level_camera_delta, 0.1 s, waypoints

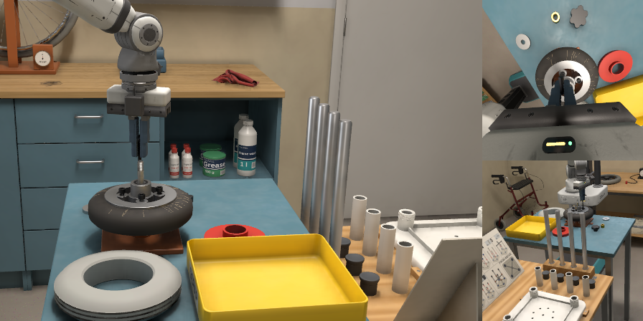R -181 363 1189, 0 100 0, 99 0 -10, 5. Base. Camera 534, 1 30 95, 100 -4 0

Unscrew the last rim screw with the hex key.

R500505500500499500495 B500500500
